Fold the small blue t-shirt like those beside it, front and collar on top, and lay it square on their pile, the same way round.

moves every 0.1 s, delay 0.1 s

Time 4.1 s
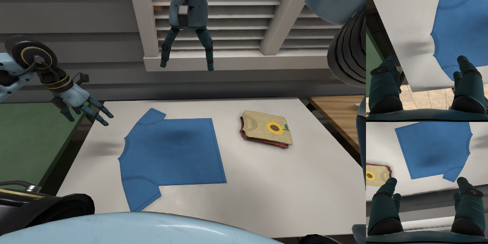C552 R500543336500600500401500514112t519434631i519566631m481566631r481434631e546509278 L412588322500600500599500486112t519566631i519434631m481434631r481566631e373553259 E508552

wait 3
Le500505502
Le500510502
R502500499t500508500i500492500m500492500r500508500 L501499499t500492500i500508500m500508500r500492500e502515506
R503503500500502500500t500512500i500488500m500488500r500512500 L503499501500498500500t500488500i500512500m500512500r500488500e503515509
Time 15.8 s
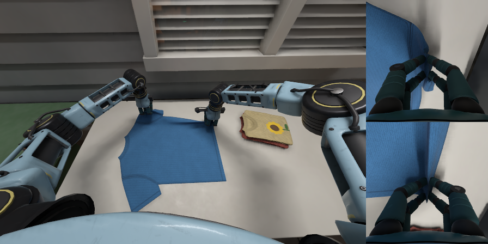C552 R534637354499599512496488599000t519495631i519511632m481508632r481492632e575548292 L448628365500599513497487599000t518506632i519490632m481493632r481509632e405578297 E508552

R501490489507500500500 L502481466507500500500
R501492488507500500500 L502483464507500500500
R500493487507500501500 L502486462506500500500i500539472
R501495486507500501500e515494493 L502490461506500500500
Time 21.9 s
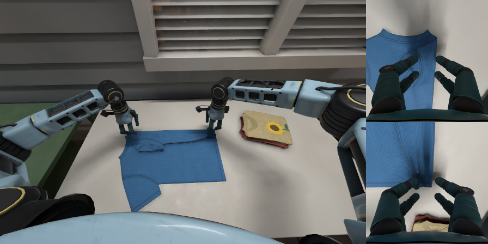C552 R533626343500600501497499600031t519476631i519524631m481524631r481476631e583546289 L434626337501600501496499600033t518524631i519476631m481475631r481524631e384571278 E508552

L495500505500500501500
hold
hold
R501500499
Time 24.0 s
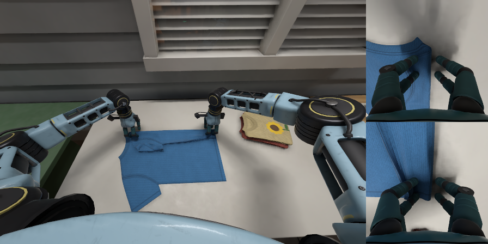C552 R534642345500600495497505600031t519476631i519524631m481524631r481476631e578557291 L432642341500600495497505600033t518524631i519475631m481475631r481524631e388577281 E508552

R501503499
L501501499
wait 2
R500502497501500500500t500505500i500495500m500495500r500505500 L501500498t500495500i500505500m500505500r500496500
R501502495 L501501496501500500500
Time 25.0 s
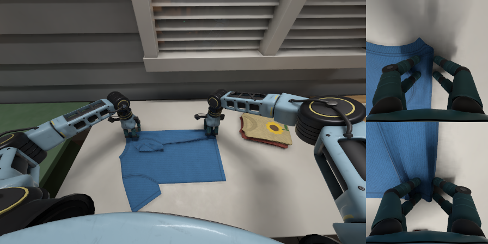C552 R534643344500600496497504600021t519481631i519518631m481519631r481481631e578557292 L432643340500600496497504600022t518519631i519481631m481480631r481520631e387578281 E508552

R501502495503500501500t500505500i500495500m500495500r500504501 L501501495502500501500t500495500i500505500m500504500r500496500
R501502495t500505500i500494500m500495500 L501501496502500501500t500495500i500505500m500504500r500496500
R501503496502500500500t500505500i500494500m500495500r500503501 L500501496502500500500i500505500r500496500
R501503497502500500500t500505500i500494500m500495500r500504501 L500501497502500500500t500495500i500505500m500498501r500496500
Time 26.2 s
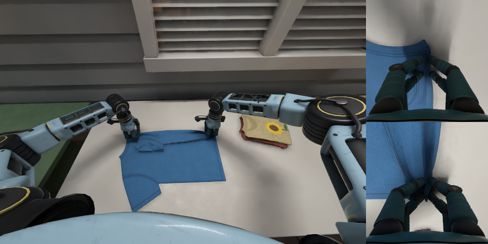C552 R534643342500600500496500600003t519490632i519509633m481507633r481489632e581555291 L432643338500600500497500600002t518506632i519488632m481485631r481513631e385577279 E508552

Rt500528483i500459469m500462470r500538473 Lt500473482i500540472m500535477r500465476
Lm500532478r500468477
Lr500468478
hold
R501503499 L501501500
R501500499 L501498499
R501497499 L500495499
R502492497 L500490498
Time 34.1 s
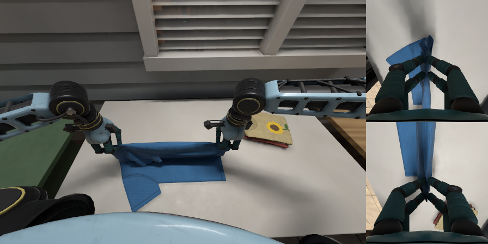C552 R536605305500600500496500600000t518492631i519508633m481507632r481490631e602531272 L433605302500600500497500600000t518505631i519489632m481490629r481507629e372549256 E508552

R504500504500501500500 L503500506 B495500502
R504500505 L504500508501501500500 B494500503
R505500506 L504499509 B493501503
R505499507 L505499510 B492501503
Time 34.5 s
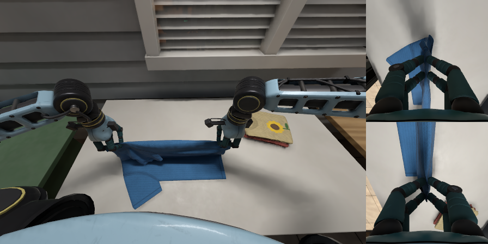C552 R537605307500600500497500600000t518492631i519508633m481507632r481490631e603531272 L434605304500600500497500600000t518505631i519489632m481490629r481507629e372552259 E508552

R505499509501501500500 L505499512500501500500 B491500503
R506499510 L506500513 B490500504
R508500511500501500500 L507499515500501500500 B489501505
R508500511500502500500 L508499516 B489501505
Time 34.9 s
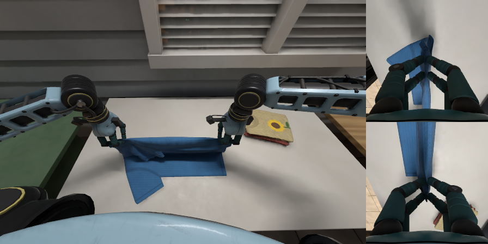C552 R538605310500600500498500600000t518492631i519508633m481507632r481490631e603532273 L436605309500600500498500600000t518505631i519489632m481490629r481507629e374556264 E508552

R507500512 L507499517501502500500 B488500505
R508500513 L508500518 B487500505
R509499514501501500500 L510499519 B486501506
R510499514501502500500 L510499520500502500500 B486501506
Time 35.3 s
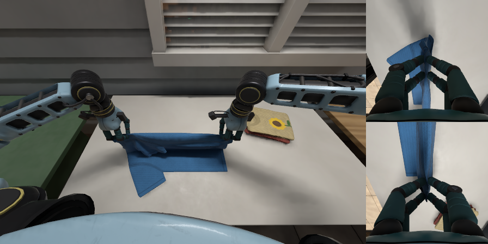C552 R541605314500600500500500600000t518492631i519508633m481507632r481490631e603533273 L438605314500600500500500600000t518505631i519489632m481490629r481507629e376561270 E508552

R510499515 L510500521 B485501506
R510500517500502500500e497500503 L510500522500502500500 B485501506
R511500517500502500500 L511499523 B484501507
R511499517 L511499523501502500500 B484500507
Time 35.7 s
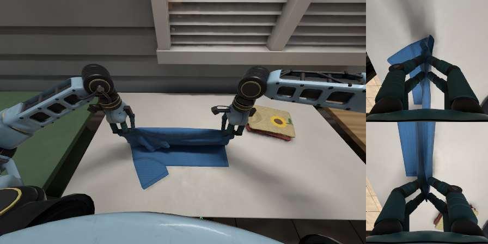C552 R544605320500600500502500600000t518492631i519508633m481507632r481490631e603534273 L441605322500600499502501600000t518505631i519489632m481490629r481507629e381566277 E508552

R511499517500502500500 L511499523 B484500507
R512499517 L512499524501502500500 B484501507
R512500518501502500500 L513499525501502500500 B483501507
R512500518501502499500 L512499525501502500500 B482501507
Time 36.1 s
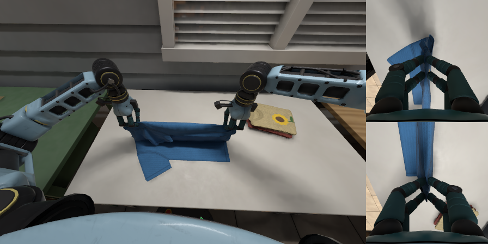C552 R547605326499600500504500600000t518492631i519508633m481507632r481490631e602534274 L445605330500600500504500600000t518505631i519489632m481490629r481507629e386570284 E508552

R512499517501502499500 L513500524501502500500 B482501507
R512499517500502500500 L513499524501502500500 B483501507
R512499518500502500500 L513499524 B483500508
R513500518500502500500 L513499525501502500500 B483500508
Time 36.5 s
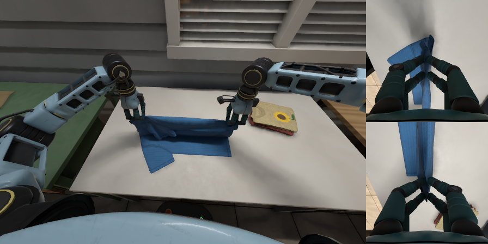C552 R551605332500600500506500600000t518492631i519508633m481507632r481490631e602535276 L449605338500600500506500600000t518505631i519489632m481490629r481507629e393572291 E508552

R513500517501502500500 L513500524501502500500 B483501507
R513499516501502500500e494501506 L513499523501502500500 B484501506
R512499516e493499506 L512499523501502500500 B484501507
R512499517500502500500e493501506 L513499523501502500500 B484501507
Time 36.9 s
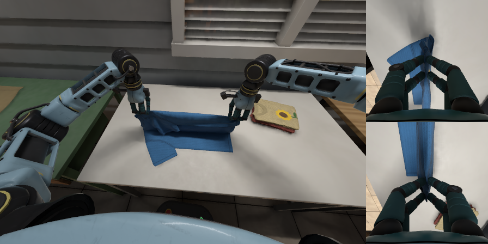C552 R555605338500600500508500600000t518492631i519508633m481507632r481490631e600536277 L453605346500600500508500600000t518505631i519489632m481490629r481507629e399572296 E508552

R512500516 L513499522 B484501507
R512500515501502500500 L512499521500502500500 B485500506
R511499514 L512499520 B486500506
R511499514501502499500 L512499520501502500500 B486501506
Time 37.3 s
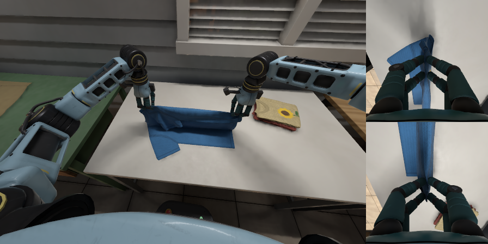C552 R559605343499600500510500599000t518492631i519508633m481507632r481490631e599537278 L457605354500600500510500599000t518505631i519489632m481490629r481507629e406571301 E508552

R511499514 L511500519 B487501506
R509499512500502500500 L509499517501501500500 B487501505
R509499511 L509499516501501500500 B488500505
R509500510500501500500 L509499515 B489500505
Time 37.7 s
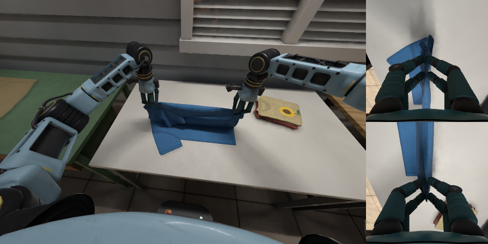C552 R562605348500600500512500599000t518492631i519508633m481507632r481490631e597538280 L460605360500600500512500599000t518505631i519489632m481490629r481507629e412570304 E508552

R509500510 L509499514501501500500 B490501504
R508500509500501500500 L509500513 B491501503
R506499508 L507499512500501500500 B492500503
R506499507501501500500 L506499510 B493500504
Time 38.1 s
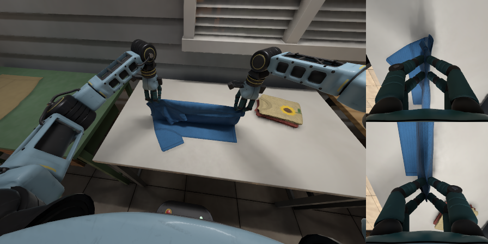C552 R565605351500600500513500599000t518492631i519508633m481507632r481490631e595539281 L463605365500600500513500599000t518505631i519489632m481490629r481507629e417568306 E508552

R506499506 L506499508500501500500 B493500503
R505499505501501500500 L505499507 B494500502
R503499503 L504499505501501500500 B495500502
R503499503500501500500 L503499504 B497501502
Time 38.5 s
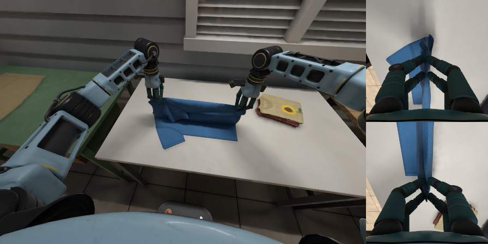C552 R567605354499600500514500599000t518492631i519508633m481507632r481490631e594540282 L465604368500600500514500599000t518505631i519489632m481490629r481507629e421567308 E508552

R502500502 L502500503 B498501501
L501500502
hold
hold
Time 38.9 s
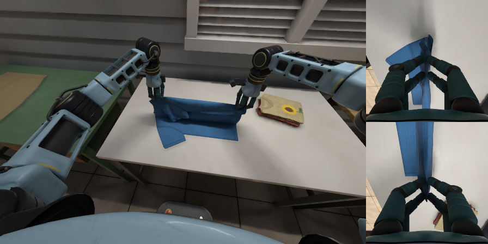C552 R567605355499600500514500599000t518492631i519508633m481507632r481490631e593540282 L466605370500600500514500599000t518505631i519489632m481490629r481507629e422566308 E508552

hold
hold
hold
hold
hold
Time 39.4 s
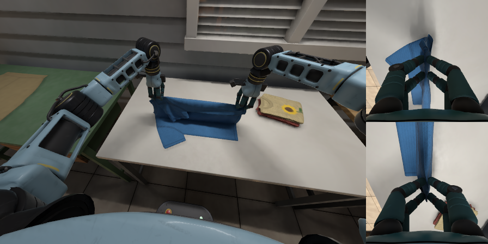C552 R567605355499600500514500599000t518492631i519508633m481507632r481490631e593540282 L466605370500600500514500599000t518505631i519489632m481490629r481507629e422566308 E508552

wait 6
R500499496501500500500 L499499496501500500500
R499499493503500499500 L499499493503500500500
R499499489505500499500 L498499489505500499500
R498499485507500499500 L498500485507500499500
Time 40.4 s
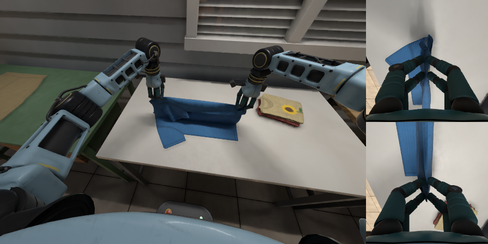C552 R567605354500600501514499599000t518492631i519508633m481507632r481490631e594540281 L466605369500600501514499599000t518505631i519489632m481490629r481507629e421567307 E508552

R497499482510500499500 L497500482510500498500
R497500478512500498500 L497500479512500498500
R497502476513500498500 L496502476513500498500
R496506474514500498500 L496506474514500498500
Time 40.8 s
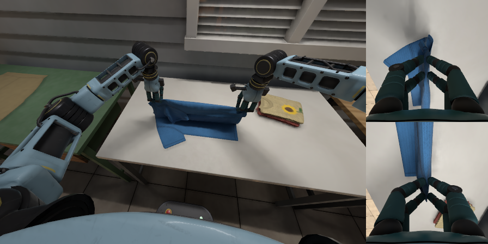C552 R567605349502599511514488598000t518492631i519508633m481507632r481490631e601538276 L465605364501599512514488598000t518505631i519489632m481490629r481507629e413570304 E508552

R496512474515500499500 L496512474515500498500r500468477
R496517474515500499500e519501477 L496517475515500498500
R496519475513500499500e516505481 L497520475513500498500
R496520475511500499500e513505484 L497521475511500498500
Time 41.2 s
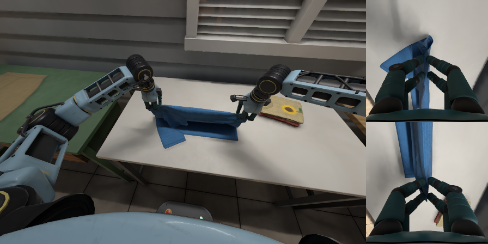C552 R566608342504596528514472595000t518492631i519508633m481507632r481490631e609538267 L464608357503596528514471595000t518505631i519489632m481490629r481507629e402574297 E508552

R496520476509500499500 L497521476509501498500
R496520477508500499500 L497520477508501498500
R496520477508500499500 L497520477507500498500
R496521477508500499500e510516489 L497520477507500499500
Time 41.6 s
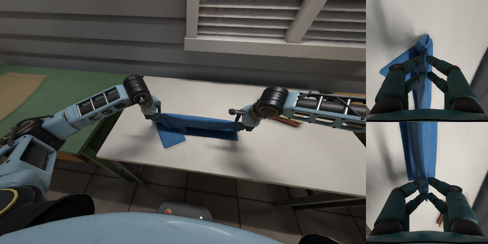C552 R565615335505592539513461591000t518492631i519508633m481507632r481490631e613540262 L463615350505592539513460591000t518505631i519489632m481490629r481507629e395577290 E508552

R496520477508500499500e509520489 L496520477507500499500
R496520477507500499500 L497520477507500499500
R497519477507500499500 L497520477507500499500
R496519477506500500500e507519490 L497520477506500499500
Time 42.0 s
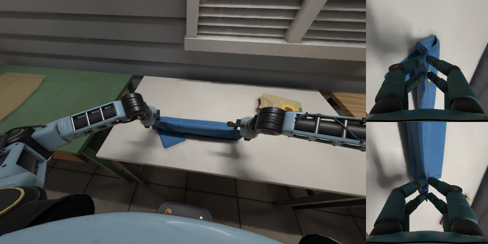C552 R563621328506588547513453587000t518492631i519509633m481507632r481490631e616545259 L462621343507588547512453587000t518505631i519489631m481490629r481507630e390578284 E508552

R496519477505500500500e507520490 L497519477505500499500
R496519477504500500500e506520491 L497519477504500499500
R497519477504500499500e504515494 L497519477503500499500
R497519477504500499500e503514494 L497519477503500499500e495502490
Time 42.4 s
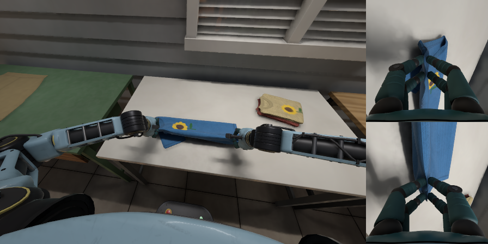C552 R562628322507585552513448584000t518492631i519509633m481507632r481490631e618551255 L461628336507585552512447584000t518505631i519489631m481490629r481507630e386579279 E508552

R497518478e503516493 L496518479503500500500e494502488
R497516480503500500500e503518491 L497516481503501500500
R498513483 L497513483503501500500
R498511486502500500500 L498511485m500531479
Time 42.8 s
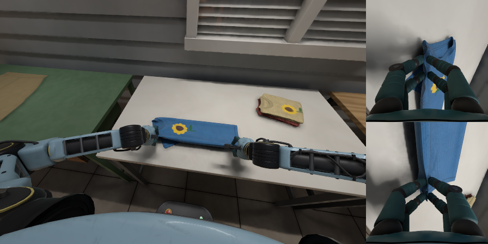C552 R561634315507583555512445582000t518492631i519509633m481507632r481490631e619556253 L460633330508583555512444582000t518505631i519489631m481490629r481507630e384579275 E508552

R498508489502500500500 L498508489
R499506492 L499506492501500500500
L499504495
R500502497
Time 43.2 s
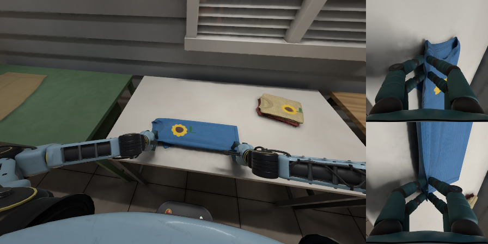C552 R561637311507582557512443581000t518492631i519509633m481507632r481490631e620559252 L459636326508582557512443581000t518505631i519489631m481490629r481507630e383580273 E508552

hold
R500500498
hold
hold
hold
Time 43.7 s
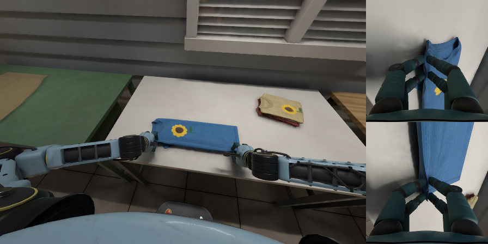C552 R561637311507582557512443581000t518492631i519509633m481507632r481490631e620559251 L459637326508582557512443581000t518505631i519489631m481490629r481507630e383580272 E508552

L500499499
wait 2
R499501497499500500500 L500501497499500500500
R499502495497500500500 L499502495497500500500
R499503493495500500500 L499503493495500501500
R499503493494500501500 L499503492494500501500
R499503493493500501500 L499504492494500501500
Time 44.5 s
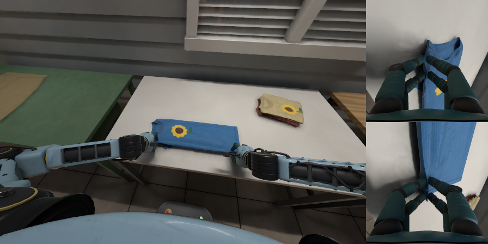C552 R561638309507583555512445583000t518492631i519509633m481507632r481490631e620559252 L459638325508583555512445583000t518505631i519489631m481490629r481507630e383580272 E508552

R499504493494500501500 L499504493494500501500
R499503494495500501500 L499503494495500501500
R499502495496500501500 L499502495496500500500
hold
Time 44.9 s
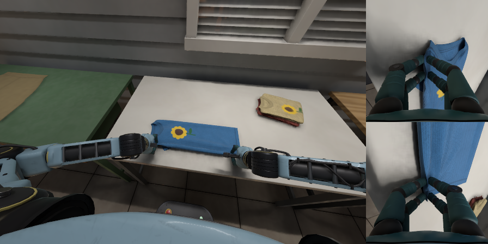C552 R560639307506587549513451586000t518492631i519509633m481507632r481490631e620559252 L459639322507587549513451586000t518505631i519489632m481490629r481507630e383580273 E508552

hold
hold
R500500499
hold
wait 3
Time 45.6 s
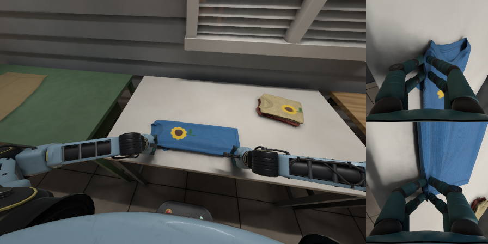C552 R560640307506588547513453587000t518492631i519509633m481507632r481490631e620559252 L459640322507588547513452587000t518505631i519489632m481490629r481507630e383580273 E508552

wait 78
R500499499t500526485i500460470m500463471r500536475 L500499499t500475484i500539473r500469478
R500498499t500514491i500472481m500475482r500524485 L500498499t500487491i500527484m500520488r500480487
R500497499t500491499i500501495m500504496r500498497 L500497499499500500500t500511499i500499497m500495499r500506499
R500496499499500500500t500475500i500524498m500525499r500477500 L500496499t500526500i500478500m500477502r500525502
R500496499498500500500t500472501i500529499m500529499r500472501 L500496499498500501500t500527501i500472500m500473502r500529502
R500496499496500500500t500477501i500528500m500527500r500474501 L500496498497500501500t500524500i500474501m500476502r500526501
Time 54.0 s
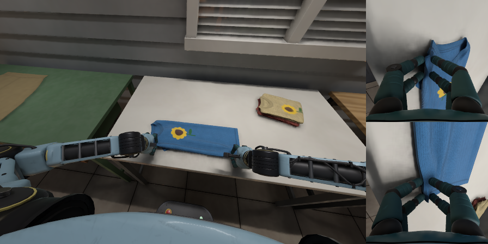C552 R560639307506588546513453588022t518478630i519517631m481517631r481482630e620559252 L459639322507588546513453587022t518520631i519483631m481481630r481518630e383579273 E508552

R500496498495500500500t500491501i500513500m500513500r500487501 L500496498495500501500t500510500i500487500m500488501r500513500
R499495497494500501500t500499500i500504500m500504500r500496500 L500495497494500501500i500496500m500496500r500504500
R499494496493500501500 L499494497492500501500
R499492495490500501500m500499500r500501500 L499492495490500501500m500501500
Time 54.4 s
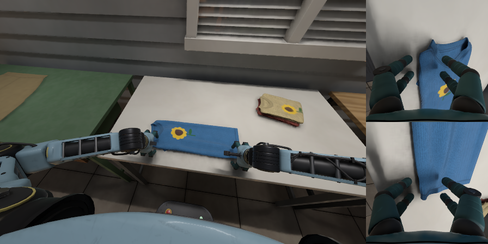C552 R560638306506591541513458590056t518464631i519536631m481536631r481464631e620557252 L459638321506591541513458590055t518536631i519464631m481464631r481536631e383579274 E508552

R500490495488500502500 L499490495488500502500
R499487495486499502500 L499488495487500502500
R498485497486498502500 L502485499487502503500
R496482499487496501500 L505482503487504503500
